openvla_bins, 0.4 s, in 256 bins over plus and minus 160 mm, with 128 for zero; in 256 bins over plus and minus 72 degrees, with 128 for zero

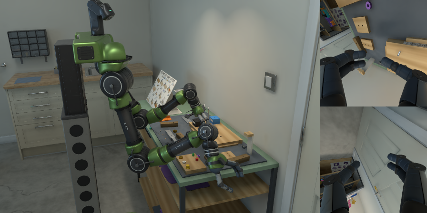R 314 317 1163, 68 72 11, 60 -64 49, 63, tips 0 -41 145, 12 40 146, -12 40 146. L 266 127 1548, 43 88 -20, 7 19 98, 31, tips 0 25 130, 12 -23 130, -12 -24 130. Base. Camera 778, -3 -94 -34

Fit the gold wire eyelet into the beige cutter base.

128 128 128 128 128 128 129 128 128 128 128 128 128 128 128 128 88 149 96 153 165 142 63 128 128 128 128 128 128 128 128 128 128 128 128
